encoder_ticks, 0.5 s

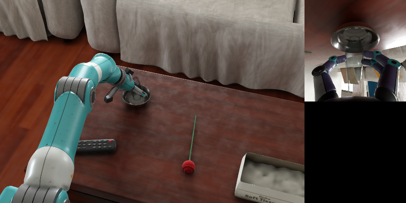R joints -10 79 47 -53 38 -27, 696 26 54, 51 -29 -81, 50 87 0, 31, tips 0 -25 108, 10 22 109, -10 19 109. Torso joints 306. Camera -274 -364 1124, 64 22 -74, 30 -95 -2
1934,2944,2583,1441,2484,1739,31,0,-25,108,10,22,109,-10,19,109,306

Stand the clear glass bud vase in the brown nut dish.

1933,2959,2573,1438,2479,1746,17,0,-19,106,10,16,107,-10,15,108,306
